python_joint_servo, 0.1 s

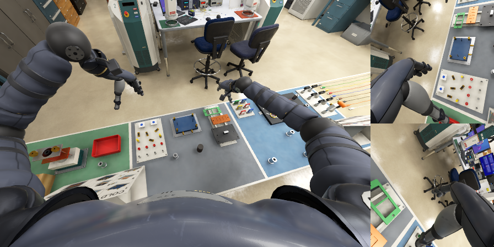R joints 55 40 -67 78 40 -47 9, 677 -254 163, 19 -26 -95, 87 49 3, 96, tips 15 -12 123, 24 105 124, 6 106 125, -10 40 67, -21 39 60. L joints 62 53 -44 122 76 -98 28, 446 210 380, -22 13 -97, -84 48 26, 96, tips 15 12 123, 21 -106 124, 4 -106 125, -13 -107 122, -28 -104 102. Torso joints 889. Base. Head 0 59. Camera 119 0 735, 52 0 -85, -1 -100 0
right.servo_j([0.958, 0.695, -1.169, 1.354, 0.695, -0.815, 0.163])
right.gripper.move(0.096)
right.move_thumb(0.015, -0.012, 0.123)
right.move_index(0.024, 0.105, 0.124)
right.move_middle(0.006, 0.106, 0.125)
right.move_ring(-0.010, 0.040, 0.067)
right.move_little(-0.021, 0.039, 0.060)
left.servo_j([1.083, 0.932, -0.776, 2.135, 1.324, -1.713, 0.490])
left.gripper.move(0.096)
left.move_thumb(0.015, 0.012, 0.123)
left.move_index(0.021, -0.106, 0.124)
left.move_middle(0.004, -0.106, 0.125)
left.move_ring(-0.013, -0.107, 0.122)
left.move_little(-0.028, -0.104, 0.102)
torso.move(0.889)
base.move(0.000, 0.000, 0.000)
head.move(-0.006, 1.023)

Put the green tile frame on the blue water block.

right.servo_j([0.991, 0.660, -1.192, 1.316, 0.767, -0.841, 0.318])
right.move_index(0.023, 0.106, 0.124)
left.servo_j([1.085, 0.931, -0.775, 2.134, 1.326, -1.715, 0.490])
torso.move(0.888)
